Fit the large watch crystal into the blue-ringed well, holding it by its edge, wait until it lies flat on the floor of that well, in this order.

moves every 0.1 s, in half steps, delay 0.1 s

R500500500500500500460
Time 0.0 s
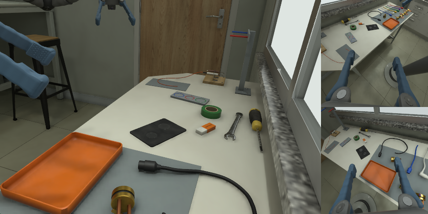C525 R457532339573562527531505405124e346522277 L457527495524561424404502471124e363510560

R512510514500502502460
R531524536499508504460
R546536554497510506460e598460486
R553540562497512506460e611482502
R554540564497512506476e611540539
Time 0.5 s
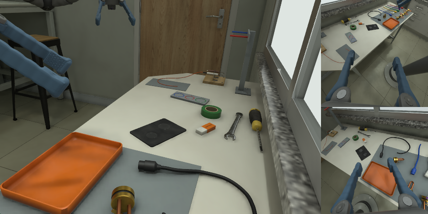C525 R462536345573564524527505404084e354518275 L457527495524561424404502471124e363510560

R560542575497512506500e617590576
R570546591497512508500e624612608
R578548604497512508500e627606627
R581548609497512508500e619590636
R580550607497512508500e606572639
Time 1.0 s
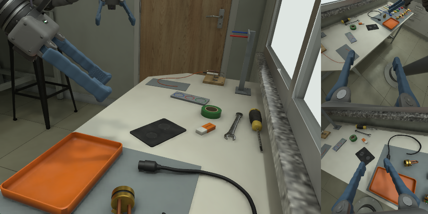C525 R476546362571569515517504402060e379533290 L457527495524561424404502471124e363510560

R580554605497514508500
R579560600497514508500
R579568596497514508500
R577580584497514508500
R575592571497514506500
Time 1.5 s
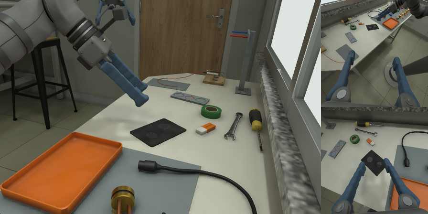C525 R494558384568573507508502400060e399545319 L457527495524561424404502471124e363510560

R560590551497514506500
R544580528497514506500
R525556510497512506500
hold
hold
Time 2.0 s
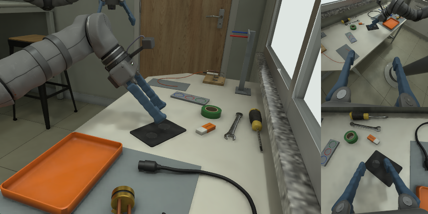C525 R504574392564577498498500400060e406547335 L457527495524561424404502471124e363510560

R500504498
hold
hold
hold
R500500500502500500460
R500502500502500500460
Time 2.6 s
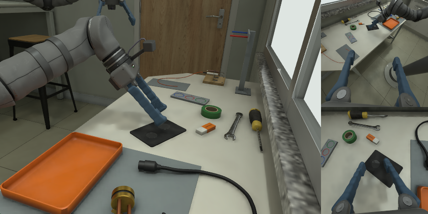C525 R504575392564577498497500400060e406547336 L457527495524561424404502471124e363510560

R498506500500500500460
R496508497e492508501
R496510497
R496510497500500500460
R496510499500500500480
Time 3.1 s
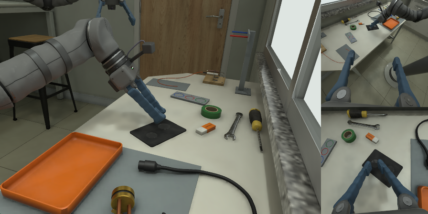C525 R504576392564577498497500400013e406548336 L457527495524561424404502471124e363510560

R498510500
R498510500
R500510500
R500510500
R500510500
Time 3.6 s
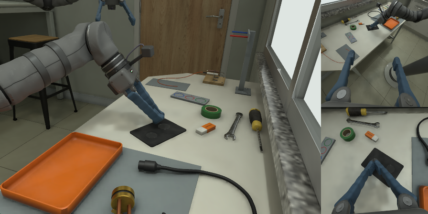C525 R503578392564577498497500400000e405549335 L457527495524561424404502471124e363510560

R500508500
R500508500
R500508500
R500508500
R500508500
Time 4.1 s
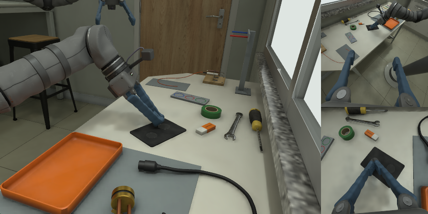C525 R503580392564577498497500400000e404549335 L457527495524561424404502471124e363510560

R500506500
R500508500
R500508500
R500508500
R500500500
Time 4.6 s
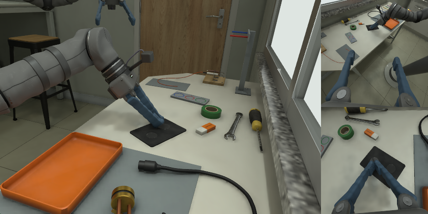C525 R503581392564577498497500400000e404549335 L457527495524561424404502471124e363510560

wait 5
R502500498
hold
R504500499
R506500499
R506500499
R506500499
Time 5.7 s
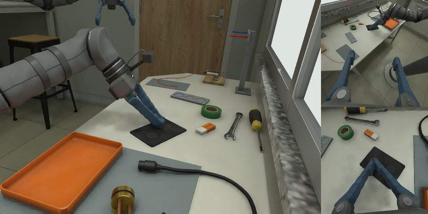C525 R504581391564577498497500400000e404549335 L457527495524561424404502471124e363510560

R506500499
hold
R504500499
R504500499
R506500499
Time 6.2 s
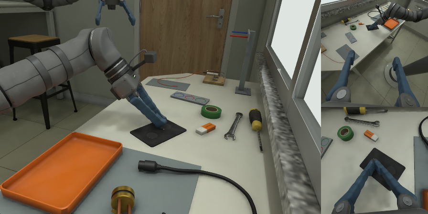C525 R505581391564577498497500400000e405548335 L457527495524561424404502471124e363510560

R506500499
R506500499
hold
R506500499
hold
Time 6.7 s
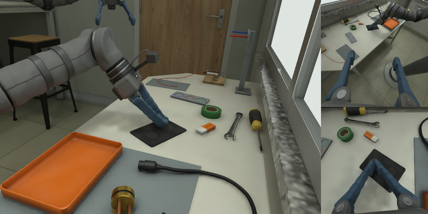C525 R506581391564577498497500400000e406548335 L457527495524561424404502471124e363510560

R506500499
R506500499
R506500499
R506502499
hold
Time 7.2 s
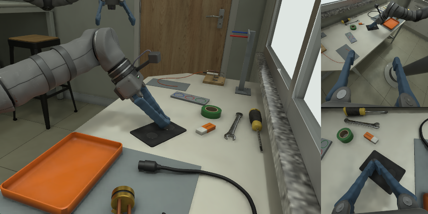C525 R508581391564577498497500400000e406547336 L457527495524561424404502471124e363510560

R506500499
R506500499
R506500499
R506502499
hold
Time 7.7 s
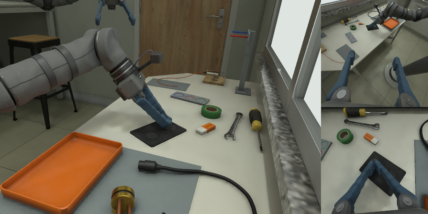C525 R509581391564577498497500400000e407547336 L457527495524561424404502471124e363510560

R506502499
hold
R506500499
R506500499
R506500499
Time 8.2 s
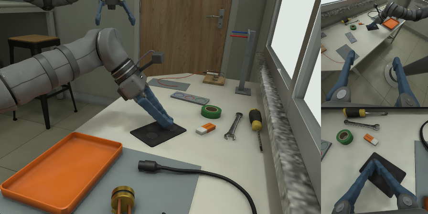C525 R510581390564577498497500400000e408546336 L457527495524561424404502471124e363510560

R506502499
R506502499
R506502499
R506500499
R506500499
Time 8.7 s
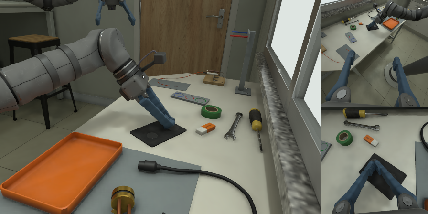C525 R511581390564577498497500400000e408546336 L457527495524561424404502471124e363510560

R506500499
R506500499
R506500499
R506502499
R506502499
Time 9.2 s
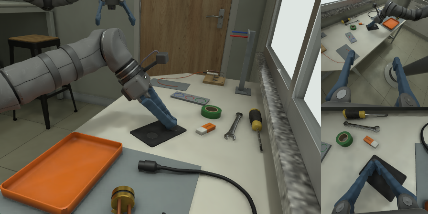C525 R512581390564577498497500400000e409545337 L457527495524561424404502471124e363510560

R506502499
R506502499
R506502499
R506500499
R506500499
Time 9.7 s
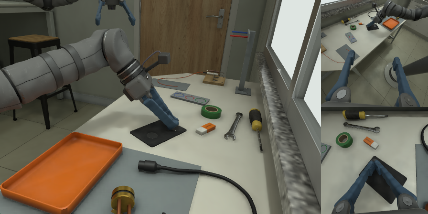C525 R513581390564577498497500400000e409545337 L457527495524561424404502471124e363510560

R506500499
R506500499
R506502499
R506502499
R507502497
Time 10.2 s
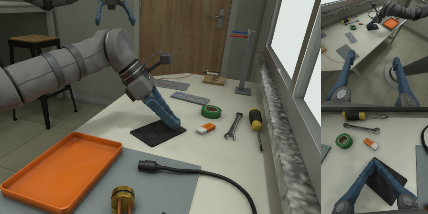C525 R515581390564577498497500400000e410544337 L457527495524561424404502471124e363510560

R507500497
R507500497
R506500499
R506502499
R506502499
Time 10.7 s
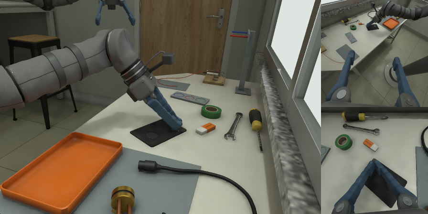C525 R516581389564577498497500400000e411544337 L457527495524561424404502471124e363510560

R506502499
R506500499
R506502499
R506502499
R506502499
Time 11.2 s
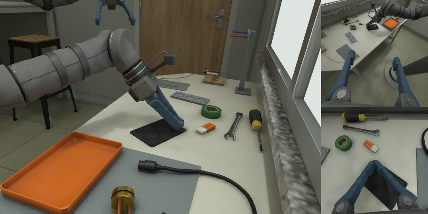C525 R517581389564577498497500400000e411543338 L457527495524561424404502471124e363510560

hold
hold
R502500498
R502492500
R502486500
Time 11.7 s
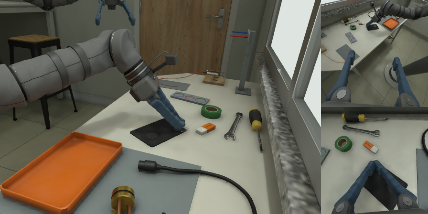C525 R518581389564577498497500400000e412543338 L457527495524561424404502471124e363510560

R500486500
hold
hold
hold
R512502498502500514539
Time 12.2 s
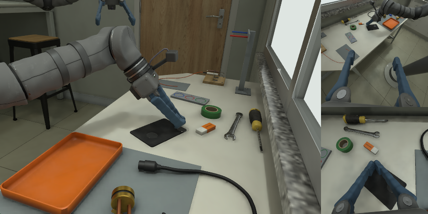C525 R518579389564577498497500400000e412543338 L457527495524561424404502471124e363510560

R523504498501500531500
R526504500501498543500
R522504504501498545500
R512502502501498533500
hold
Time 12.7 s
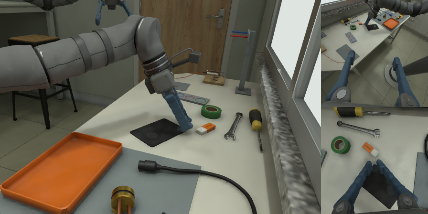C525 R522580389545589499498500400028e421535345 L457527495524561424404502471124e363510560

R500500500501500506500
hold
hold
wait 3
R498504502500494500500
R497508504500490500500
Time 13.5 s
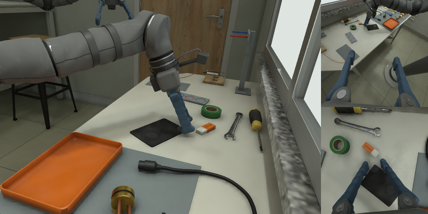C525 R522580389541591499498500400039e423532348 L457527495524561424404502471124e363510560

R497510504500490500500
R498510502
hold
hold
hold
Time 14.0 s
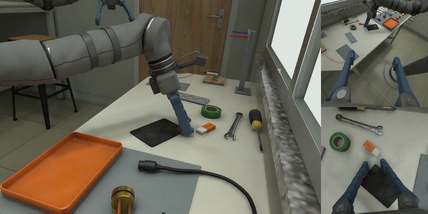C525 R522582389541591501503500400039e423532347 L457527495524561424404502471124e363510560

R500502500500500500489
hold
hold
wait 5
R501486504
R502472514500498498500
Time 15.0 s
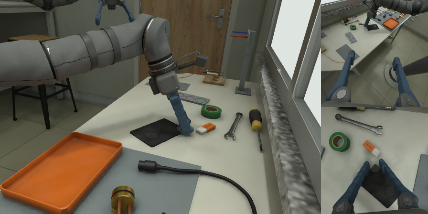C525 R522582389541591501503500400030e423532347 L457527495524561424404502471124e363510560

R503452543501490492500
R502444573504482488500
R501448602505478485500
R501458616505476483500
R502470624505474483500
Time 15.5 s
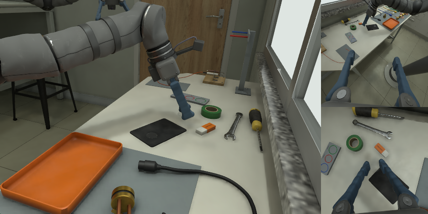C525 R522573400545589506511501401030e424531350 L457527495524561424404502471124e363510560

R503480626505474483500
R501490628505472483500
R501498628505474481500e497504554
R501504628505474481500e495504556
R501512626507474481500
